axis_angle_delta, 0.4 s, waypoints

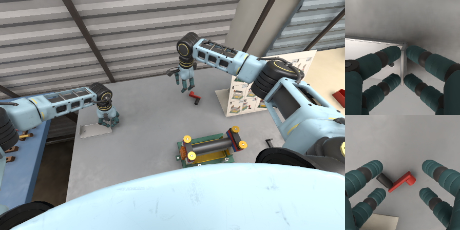R 551 -163 144, 0 0 -100, 98 20 0, 42, tips 19 -29 131, 19 29 131, -19 28 131, -19 -28 131. L 478 253 28, -10 22 -97, 0 -98 -22, 4, tips 19 11 130, 19 -9 129, -19 -10 129, -19 9 129. Base. Camera 119 -13 672, 46 -10 -88, -21 -98 0

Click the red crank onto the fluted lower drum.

right position: 0.8 -2.4 -2.5; rotation: 0.00 0.00 -1.00 56.6; gripper: 4.2; thumb: 0.0 0.0 0.0; index: 0.0 0.0 0.0; ring: 0.0 0.0 0.0
left position: -0.1 0.1 -0.8; rotation: -0.22 -0.93 -0.29 0.3; gripper: 0.0; thumb: 0.0 -1.6 -0.6; index: 0.0 2.3 -1.0; middle: 0.0 2.2 -1.0; ring: 0.0 -2.2 -1.0
